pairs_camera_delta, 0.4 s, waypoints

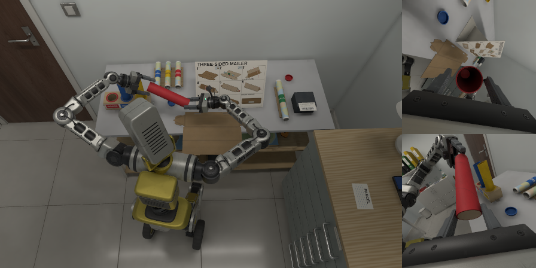R -76 -167 1579, -97 1 24, 16 -72 68, 53. L -271 -251 1535, 83 13 54, 44 -74 -50, 78. Base. Camera 1508, 0 -49 -87

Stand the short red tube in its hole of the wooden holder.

R: position x=+0 y=+0 z=+0 rotation rx=+0.0 ry=-0.1 rz=+0.1 grip=-5 | L: position x=+0 y=+0 z=+0 grip=-30 | base forward=+0 left=+0 turn_left=+0.0
